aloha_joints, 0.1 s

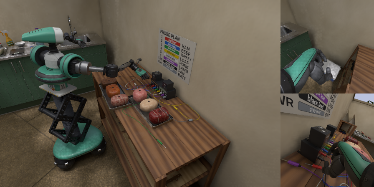R joints 83 65 -90 77 32 -95 131, 527 -606 81, 22 -39 -89, -34 -89 31, 11, tips 17 28 106, 17 66 108, 6 43 70, -10 40 62, -22 40 55. L joints 53 61 -27 117 64 -74 73, 538 209 244, 17 -57 -81, -94 -33 3, 11, tips 18 -29 106, 17 -66 108, 6 -44 74, -10 -40 66, -22 -40 59. Torso joints 265. Base. Camera -711 -1291 905, 70 43 -57, 52 -85 0
[0.921, 1.061, -0.465, 2.037, 1.122, -1.296, 1.266, 0.12, 0.018, -0.029, 0.106, 0.017, -0.066, 0.108, 0.006, -0.044, 0.074, -0.010, -0.040, 0.066, -0.022, -0.040, 0.059, 1.449, 1.129, -1.568, 1.339, 0.551, -1.665, 2.284, 0.12, 0.017, 0.028, 0.106, 0.017, 0.066, 0.108, 0.006, 0.043, 0.070, -0.010, 0.040, 0.062, -0.022, 0.040, 0.055, 0.265, 0.000, 0.000, 0.000]

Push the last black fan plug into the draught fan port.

[0.920, 1.061, -0.465, 2.038, 1.121, -1.296, 1.266, 0.12, 0.018, -0.029, 0.106, 0.017, -0.066, 0.108, 0.006, -0.044, 0.074, -0.010, -0.040, 0.066, -0.021, -0.039, 0.059, 1.452, 1.222, -1.570, 1.512, 0.537, -1.597, 2.211, 0.12, 0.017, 0.028, 0.106, 0.017, 0.066, 0.108, 0.006, 0.043, 0.074, -0.010, 0.041, 0.064, -0.021, 0.040, 0.059, 0.265, 0.000, 0.000, 0.000]
